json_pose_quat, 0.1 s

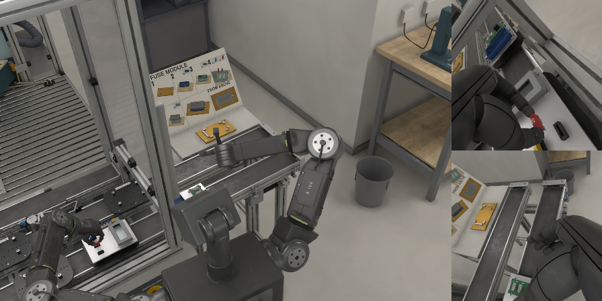R 527 -204 353, 75 39 -53, 17 -89 -42, 81, tips 13 -10 103, 18 89 104, 3 90 105, -11 90 102, -24 88 86. L 572 255 109, 7 1 -100, -9 100 0, 6, tips 13 -26 104, 13 -53 105, 5 -37 53, -8 -34 48, -18 -34 43. Base. Camera -570 241 1420, 68 -30 -67, -45 -89 -6
{"right": {"position": [0.527, -0.204, 0.353], "rotation": [0.234, -0.874, 0.018, -0.425], "gripper": 0.081, "thumb": [0.013, -0.010, 0.103], "index": [0.018, 0.089, 0.104], "middle": [0.003, 0.090, 0.105], "ring": [-0.011, 0.090, 0.102], "little": [-0.024, 0.088, 0.086]}, "left": {"position": [0.572, 0.255, 0.109], "rotation": [0.037, -0.046, 0.998, 0.003], "gripper": 0.006, "thumb": [0.013, -0.026, 0.104], "index": [0.013, -0.053, 0.105], "middle": [0.005, -0.037, 0.053], "ring": [-0.008, -0.034, 0.048], "little": [-0.018, -0.034, 0.043]}, "base": [0.000, 0.000, 0.000]}

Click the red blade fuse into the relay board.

{"right": {"position": [0.526, -0.204, 0.353], "rotation": [0.234, -0.874, 0.018, -0.426]}, "left": {"rotation": [0.037, -0.047, 0.998, 0.003], "gripper": 0.000, "thumb": [0.013, -0.039, 0.100], "index": [0.015, -0.041, 0.101]}}
